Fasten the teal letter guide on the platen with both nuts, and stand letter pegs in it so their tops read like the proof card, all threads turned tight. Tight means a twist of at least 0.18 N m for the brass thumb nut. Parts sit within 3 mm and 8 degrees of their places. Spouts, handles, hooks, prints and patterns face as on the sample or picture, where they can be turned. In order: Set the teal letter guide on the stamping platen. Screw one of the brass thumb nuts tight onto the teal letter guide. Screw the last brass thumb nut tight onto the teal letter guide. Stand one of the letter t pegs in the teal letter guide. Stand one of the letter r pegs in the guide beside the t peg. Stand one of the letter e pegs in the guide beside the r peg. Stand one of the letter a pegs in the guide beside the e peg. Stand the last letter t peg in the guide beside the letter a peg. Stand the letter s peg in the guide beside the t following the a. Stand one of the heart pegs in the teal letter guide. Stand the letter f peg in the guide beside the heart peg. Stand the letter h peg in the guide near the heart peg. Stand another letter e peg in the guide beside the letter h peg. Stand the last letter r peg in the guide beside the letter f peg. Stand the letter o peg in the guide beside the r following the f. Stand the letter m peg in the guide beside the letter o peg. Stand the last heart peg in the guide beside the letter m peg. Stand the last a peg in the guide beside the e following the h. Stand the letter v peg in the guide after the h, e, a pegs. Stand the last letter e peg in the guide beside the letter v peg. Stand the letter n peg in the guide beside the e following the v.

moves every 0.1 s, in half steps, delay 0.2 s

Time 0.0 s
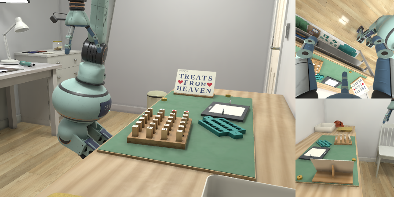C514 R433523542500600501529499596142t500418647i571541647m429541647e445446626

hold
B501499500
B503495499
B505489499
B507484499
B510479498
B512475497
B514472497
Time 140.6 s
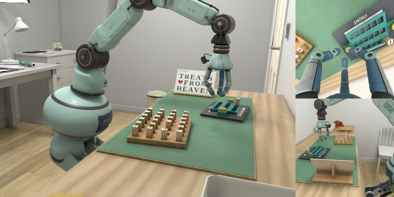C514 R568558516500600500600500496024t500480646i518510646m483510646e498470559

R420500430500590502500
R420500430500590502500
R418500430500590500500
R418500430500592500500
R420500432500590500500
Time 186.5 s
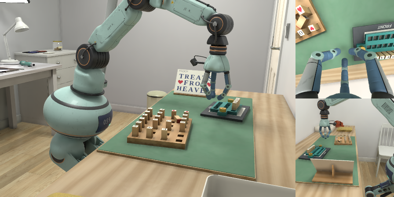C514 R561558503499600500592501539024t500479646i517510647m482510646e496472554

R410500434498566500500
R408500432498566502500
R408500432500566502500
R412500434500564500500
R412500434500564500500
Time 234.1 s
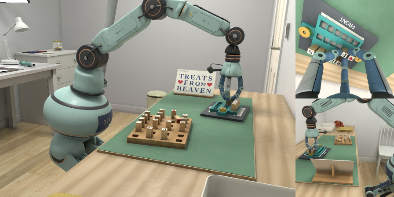C514 R588568541499600499545502590018t500483646i515509646m485508646e510480567

R500500500
R500492500m498501500
R500482498
R498466498500502500500
R494454494500506500500t500499500i501501500
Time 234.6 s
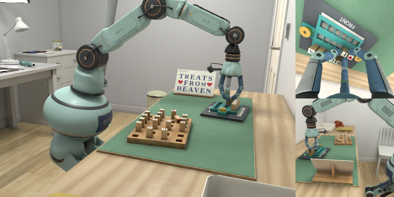C514 R588567541499600499545502590021t500481646i516509646m484509646e510480567

R482460482500520500500m499501501
R466474470500534500500t500499501
R448486454500552498500
R434496438500568498500
R426500432500574500500i500500501
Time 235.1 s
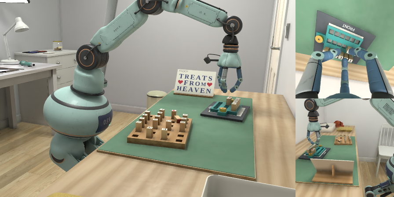C514 R582558536499600499561501579024t500480646i517510646m482510647e505475566

R422502430500578500500
R422500428500580500500
R422500430500578500500
R422500430500580500500
R422500430500580500500
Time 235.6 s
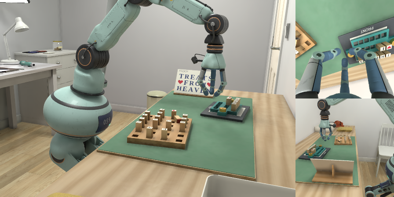C514 R562558517499600500598501518024t500480647i518510647m482510647e494466561

R422502428500578500500
R422500428500578500500
R422500430500578502500
R422502430500578502500
R424502430500580500500
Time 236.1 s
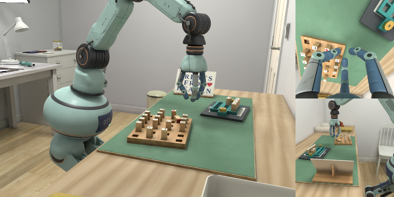C514 R540558498500600500583500445024t500480647i517510647m482510647e485462555

R424500430500580500500
R422500430500578502500
R426502434500574502500
R438506444500564500500
R450510454498550500500
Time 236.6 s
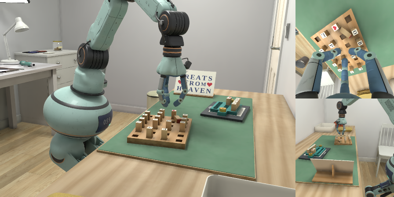C514 R521559480499600501529501404024t500480647i517510647m482510647e479463547

R468520472498532502500
R484530486500516502500
R494528494500506500500
R498518498
hold
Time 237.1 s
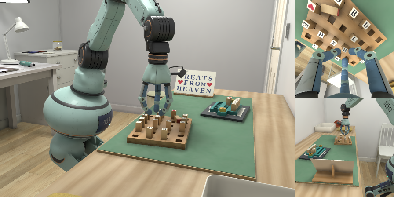C514 R509564469499600502488502401024t500480647i517510647m482510647e476466540

hold
R502500500
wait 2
R500504500
R500508500
R500516500
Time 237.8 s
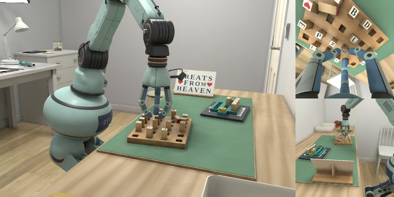C514 R509565469500600501488501401024t500480647i517510647m482510647e476466540

R500520500
R500518500
R500512500
hold
hold
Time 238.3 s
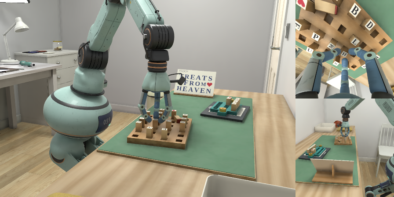C514 R509569469499600501488501401024t500480647i517510647m482510647e477468538

hold
Rt500502499i497498499m502498499
Rt500504499i495497498m505497498
Rt500502499i498499499m502499499
Rt500503499i497498499m503498499
Rt500501500i499500500m501500500
Rt500502499i497498499m503499499
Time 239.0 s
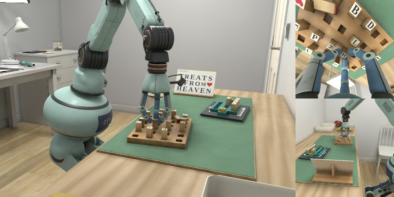C514 R509570469500600501488501401018t500483646i515508646m485509646e477468538

R500494500
R500486500i497498499m503498499
R500468500
R500446500
R500436502500496500500
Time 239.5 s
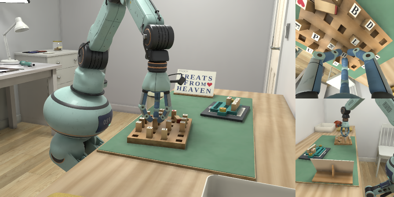C514 R509569469500600501488501401017t500483646i514508646m485508646e477467539

R504436506500494500500
R516448516500484500500
R532468534500466500500
R548486554500446500500t500502500
R564494568500430500500
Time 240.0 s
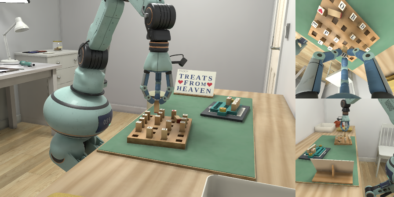C514 R511553471500600501495501400017t500483646i514508646m485508646e475462544

R572498578502422500500
R576500582502420500500
R576500584500418500500
R576500584500416500500
R576500582502416500500
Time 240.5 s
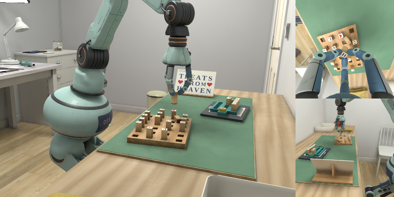C514 R528551490499600501556501417017t500483646i514508646m485508646e479459554

R576500582502416498500
R576500582502418498500
R576500582500418500500
R578500584500416500500
R576500582502418500500
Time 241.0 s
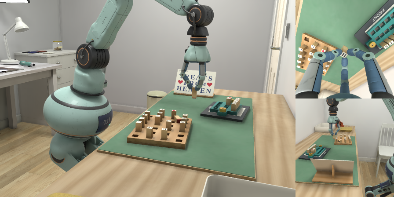C514 R548551513499600501599501483017t500483646i514508646m485508646e484459562

R576500582502418498500
R576500584502416498500
R572500580500420500500
R564502572500428500500
R552510558502442498500
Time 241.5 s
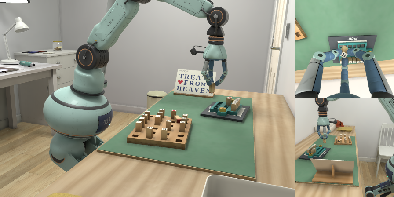C514 R570551536499600500580501559017t500483646i514508646m485508646e494464568

R536520538502460498500
R520524520500478500500
R508522508500492500500
R502516502
hold
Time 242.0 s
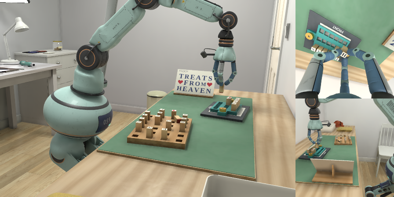C514 R582554549499600500544500590017t500483646i514508646m485508646e502470572

R498500498
hold
hold
R500502500498498500500
R502506502496494500500
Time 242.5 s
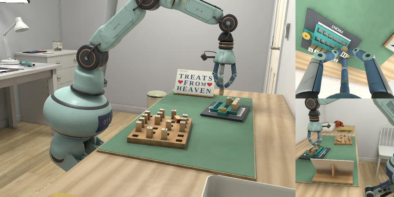C514 R582557550499600500544500590017t500483646i514508646m485508646e503470572

R502514502
R500522500498498500500
R500530500
R500532500
R500528500
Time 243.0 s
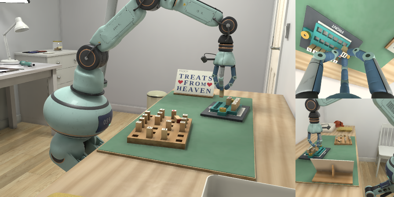C514 R582560550499600498541502591017t500483646i514508646m485508646e503471572

R500522500
R500520500
R498518500
R500512500
R500506500
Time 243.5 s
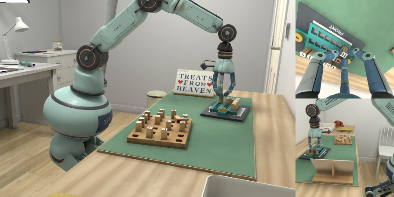C514 R582567550499600498541502591017t500483646i514508646m485508646e505473571

R500504500
hold
hold
Ri498500499m502499499
Rt500501500i499500500m501500500
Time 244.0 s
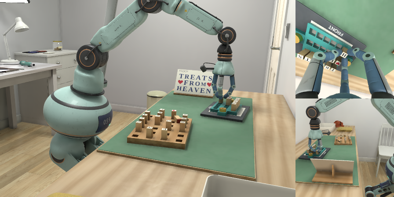C514 R582569550499600498541502591017t500483646i514508646m485508646e505473571

Rt500499500i501501500m499501500
Rt500497500i502501500m498501500
Ri502501500
hold
R500498500t500499500i502501500
R500490500m499501500
R500478500t500499500
R496462498500502500500
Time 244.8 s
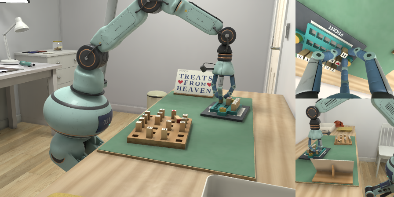C514 R582569550499600498541502591022t500481646i516509646m483509646e505473571

R490452492500506500500
R472462478500516500500
R454478464500530500500
R434490448502544500500
R420498438502552498500
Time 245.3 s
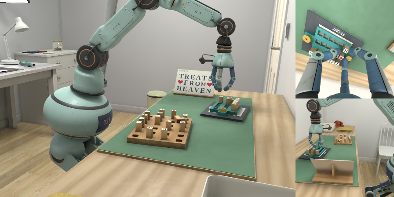C514 R579559547499600498547502588024t500480646i517510646m483510646e501469571

R412500432500556498500
R410500430500558500500
R410500430500558502500
R410500430500558500500
R410500432502558500500
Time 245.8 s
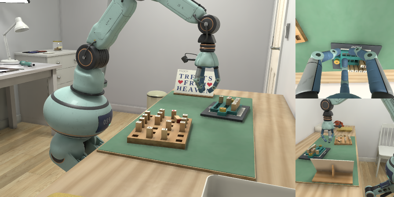C514 R558558531500600499583501556024t500480646i517510646m483510646e488460567

R412500432502558500500
R410502430500558502500
R412502432500556502500
R420502438500552500500
R430506446500546502500
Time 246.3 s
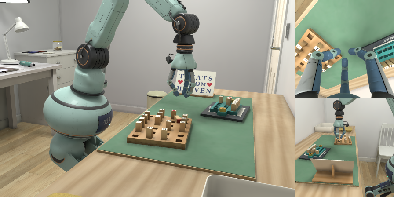C514 R533559512500600501600500503024t500480646i517510646m483510646e478455563

R450516462500532502500
R470526478500518502500
R486526490500508502500
R498520498
R502510500498500500500
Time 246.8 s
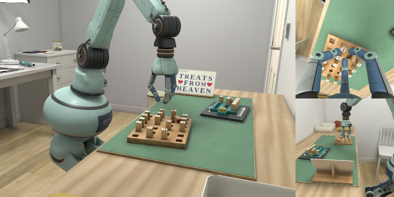C514 R517562499500600502595501467024t500480646i517510646m483510646e474455559

hold
R500500500
hold
hold
R500504500
R498510500
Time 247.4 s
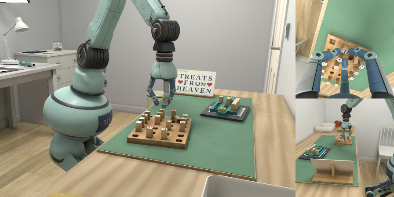C514 R516565499500600501594501466024t500480646i517510646m483510646e475455558

R498518500
R500524500
R500520500
R500512500
R500506500
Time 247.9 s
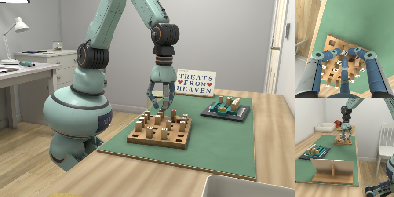C514 R516568499500600501594501466024t500480646i517510646m483510646e476457557

hold
hold
R500500500
Rt500504500i497498500m503498500
hold
Rt500504500i497498500
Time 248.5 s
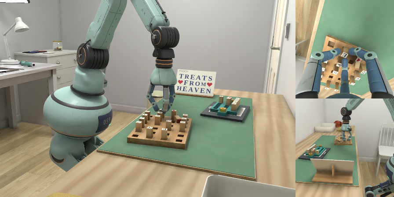C514 R516570499500600501594501466024t500480646i517510646m483510646e476457556

Rt500501499i498499499
Rt500502499i496498498m503498498
Rt500502499m504498498
R500498500
R500490500m503499499
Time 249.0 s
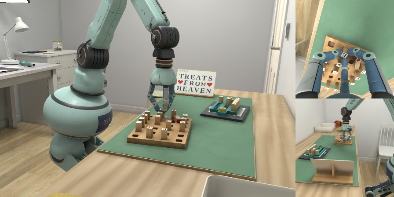C514 R516570499500600501594501466017t500484646i514508646m485508646e476457556

R500480500
R500462500
R500444500
R502436502
R508438506500496500500
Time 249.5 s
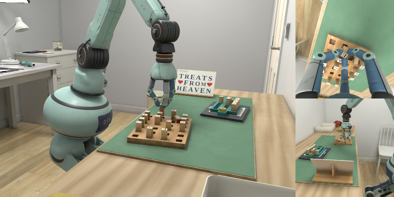C514 R516564499500600501594500466016t500484646i514508646m485508646e475456558

R524454516500484502500
R542472530500472500500
R562490544502460500500
R578496554502450500500
R586500562500446500500
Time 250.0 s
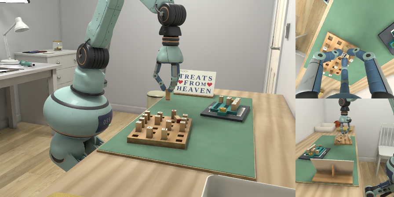C514 R523551504500600500598500481016t500484646i514508646m485508646e472452563

R588500564500444500500
R588500564500442498500
R588502564502442498500t500502499
R588500564502442500500
R586500562500442500500
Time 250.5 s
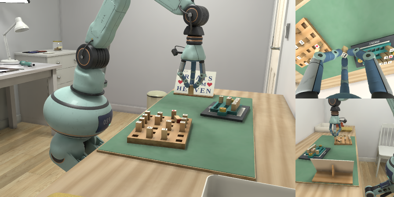C514 R547551521499600500594501534016t500484646i514508646m485508646e480455566

R588500564500442498500
R586500564502444498500
R578502558502448498500
R566506548500456498500
R548516536500468498500
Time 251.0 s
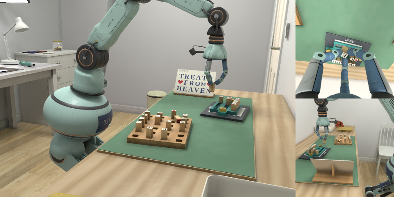C514 R570551538498600501562501578016t500484645i514508646m485508646e493463568

R530524522500480500500
R514524510
R504518502500498498500
hold
hold
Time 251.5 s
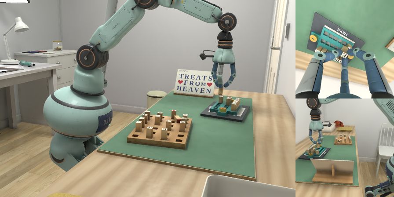C514 R580556545499600500544501590016t500484645i514508646m485508646e501469570

R500500500
hold
R500502500
R500506500
R500510500500498500500
R500520500
R500528500
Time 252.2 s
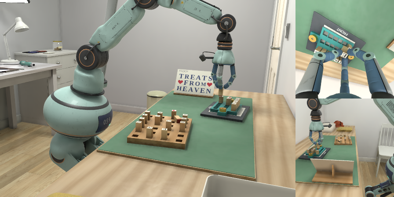C514 R580557545499600500544500590016t500484645i514508646m485508646e501469570

R500530500
R498526500
R500524500
R500520500
R500518500
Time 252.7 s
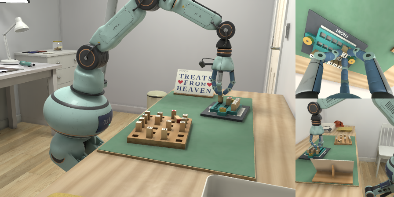C514 R580564545499600500543500590016t500484645i514508646m485508646e503471569

R500516500
R500512500
R500506500
hold
Ri496499499
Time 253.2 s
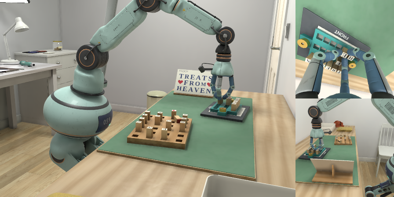C514 R580569545499600500543500590016t500484645i514508646m485508646e504472569

hold
hold
Rt500501500i498499499m502500500
Rt500499500i500500499m501500500
Rt500498500i502501500m498501500
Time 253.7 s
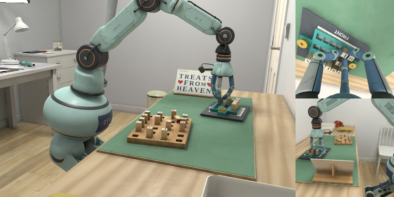C514 R580569545499600500543500590016t500484645i514508646m485508646e504472569

Rt500498500i502501500
Rt500498500
hold
R500496500
R500488500m498501500
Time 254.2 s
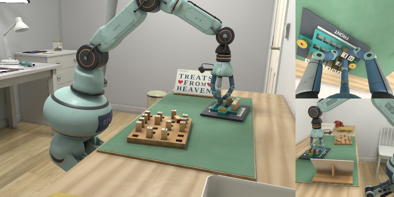C514 R580569545500600500543500590020t500482646i516509646m484509646e504472569

R500476500i501501500m499501500
R500462500t500498500
R498458498498500500500t500498501i502501501m499501501
R494464496496498498500
R486474486494494498500t500499501
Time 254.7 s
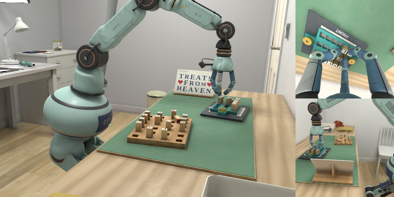C514 R580562545500600500543500590023t500481646i517510646m483510646e503471569

R476486474490490498500
R464494462484484498500
R452498452478480496500
R444500446476478496500
R438500440474476498500
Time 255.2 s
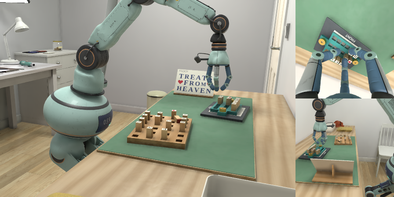C514 R573558538503599490534509594025t500479647i518510647m482511647e496465570

R436502438472476500500
R436502438470476500500
R436502438470476502500
R436502438470476502500
R436502436470476504500
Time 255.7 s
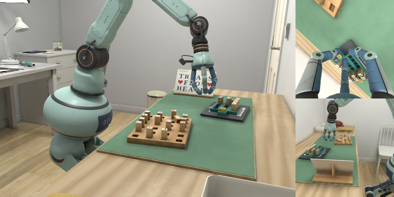C514 R558558522509594468515530594025t500479647i518510647m482511647e483456572

R438502438470478506500
R440504440470480506500
R442508444472482506500
R448510450476484506500
R454514456478486506500
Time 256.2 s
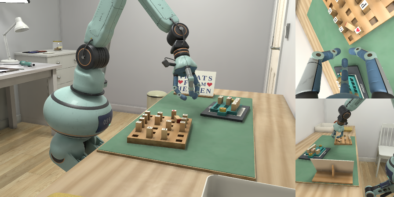C514 R541558503515583446494556583025t500479647i518510647m482511647e475451573

R464520466482488506500
R474526476486492506500
R482526484490496504500
R492518492
R498510498
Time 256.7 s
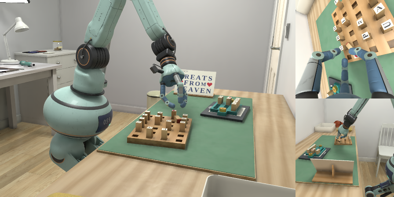C514 R529563491519571433481570569025t500479647i518510647m482511647e474452570

hold
hold
hold
R500500496498500500500
R500502492496502498500
R500508492
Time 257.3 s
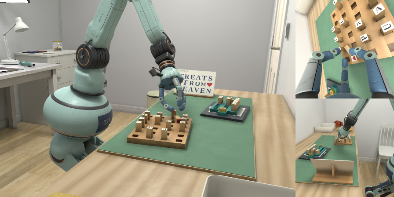C514 R529565491519571432480571568025t500479647i518510647m482511647e476453568

R500514494498500500500
R500520496
R498524500
R498524500
R500518500
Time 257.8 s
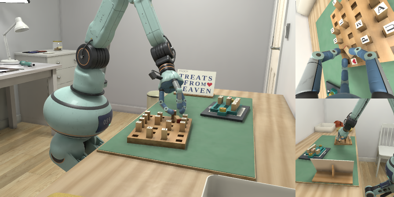C514 R529568489519569430481572566025t500479647i518510647m482511647e479454566

R500512500
R500508500
hold
hold
hold
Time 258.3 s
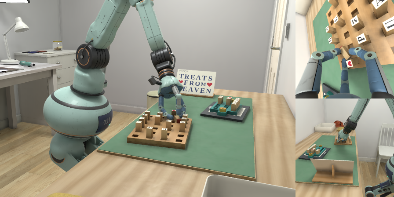C514 R529572489520569430481573566025t500479647i518510647m482511647e481457564

Rt500505500i495498500m504497500
hold
Rt500505500m504497500
Rt500503499i496498498m504498498
R500496500i496497498m504498498
R500490500t500501500i498499500m503500500
